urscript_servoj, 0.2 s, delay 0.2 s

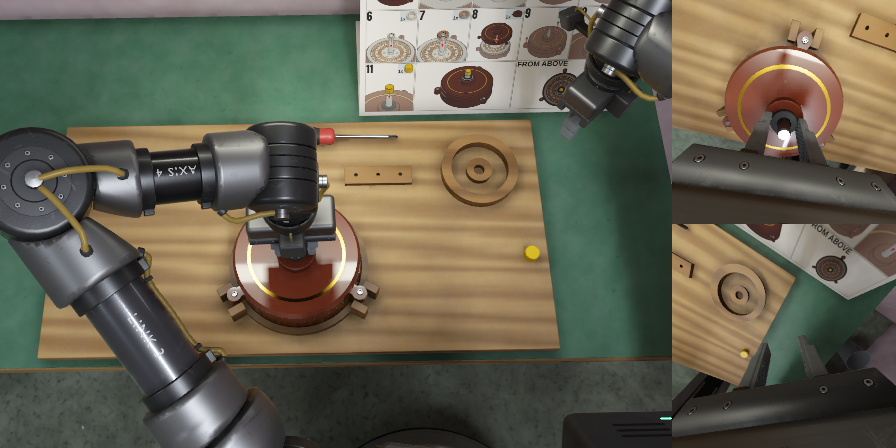R joints 118 -4 -125 61 -71 42 -77, 619 -64 178, 0 0 -100, 77 -64 0, 40. L joints 125 47 -122 132 -71 15 2, 406 310 118, -1 0 -100, 18 -98 0, 34. Torso joints 696. Base. Camera 66 209 1088, 36 5 -93, 12 -99 0
servoj([2.0538, -0.0750, -2.1745, 1.0632, -1.2456, 0.7294, -1.3442]) # right
rq_move(163) # right
servoj([2.1841, 0.8124, -2.1211, 2.3081, -1.2367, 0.2537, 0.0296]) # left
rq_move(175) # left
set_torso([0.696])
set_base([0.000, 0.000, 0.0000])

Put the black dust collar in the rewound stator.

servoj([2.0529, -0.0772, -2.1771, 1.0588, -1.2455, 0.7322, -1.3464]) # right
servoj([2.1651, 0.8138, -2.1246, 2.3072, -1.2315, 0.2315, 0.0278]) # left
rq_move(198) # left
